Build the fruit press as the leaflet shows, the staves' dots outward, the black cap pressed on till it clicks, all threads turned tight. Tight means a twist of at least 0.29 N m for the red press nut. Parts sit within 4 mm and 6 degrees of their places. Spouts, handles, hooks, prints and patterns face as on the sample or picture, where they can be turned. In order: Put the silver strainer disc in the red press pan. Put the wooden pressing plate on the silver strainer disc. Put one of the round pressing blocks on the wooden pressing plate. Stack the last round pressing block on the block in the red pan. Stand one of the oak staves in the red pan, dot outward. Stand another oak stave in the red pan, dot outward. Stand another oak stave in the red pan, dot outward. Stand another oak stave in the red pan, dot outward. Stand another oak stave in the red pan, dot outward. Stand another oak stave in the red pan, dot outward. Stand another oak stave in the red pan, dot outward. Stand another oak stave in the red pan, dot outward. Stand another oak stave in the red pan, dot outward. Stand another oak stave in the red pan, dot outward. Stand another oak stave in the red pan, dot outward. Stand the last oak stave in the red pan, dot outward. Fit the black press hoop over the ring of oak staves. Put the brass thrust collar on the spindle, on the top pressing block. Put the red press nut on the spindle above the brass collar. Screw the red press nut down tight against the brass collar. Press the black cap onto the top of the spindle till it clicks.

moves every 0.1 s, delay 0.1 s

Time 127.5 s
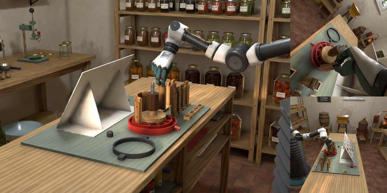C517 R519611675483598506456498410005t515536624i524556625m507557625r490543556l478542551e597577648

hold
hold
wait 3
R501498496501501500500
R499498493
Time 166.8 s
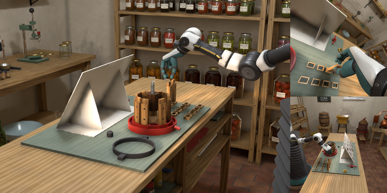C517 R529613716498600498418500558016t516531624i524562625m507562625r490540566l479539559e612587655

R503506515503488499500
R502503506502494499500
hold
hold
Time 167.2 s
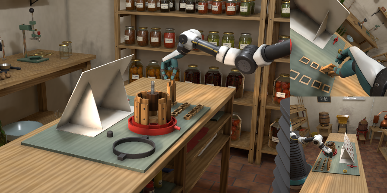C517 R530616723500600500411500545016t516531624i524562625m507562625r490540566l479539559e608581657

hold
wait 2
R501498497
hold
hold
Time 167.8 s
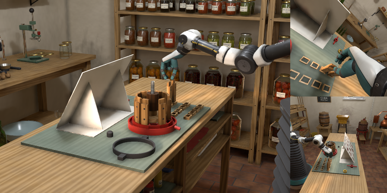C517 R529616722500600500411500545016t516531624i524562625m507562625r490540566l479539559e608581657

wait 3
R501502498500499500500
R501507498
R501513498499499501500
R501517499499499501500t499504500i500495500m500495500
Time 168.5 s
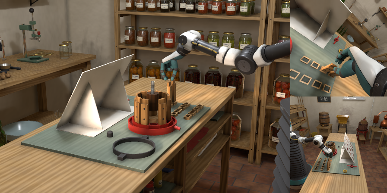C517 R529618722500600500410500544016t516531624i524562625m507562625r490540566l479539559e608581657

R501515498500499500500
R501509498t500504500i500494500m500494500
Rt500504500i500494500m500494500
Rt500499500i500494500m500497500
